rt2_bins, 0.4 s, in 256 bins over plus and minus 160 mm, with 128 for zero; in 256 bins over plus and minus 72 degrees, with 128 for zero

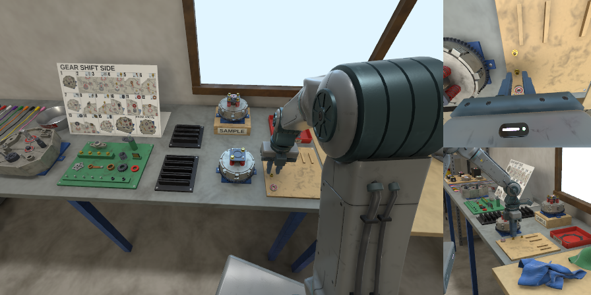R 470 157 45, -1 0 -100, 30 -95 0, 21. Base. Head 21 46. Camera -1 178 617, 65 24 -72, 35 -94 0

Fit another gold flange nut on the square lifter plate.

0 128 128 115 128 128 128 206 128 128 128 128 128
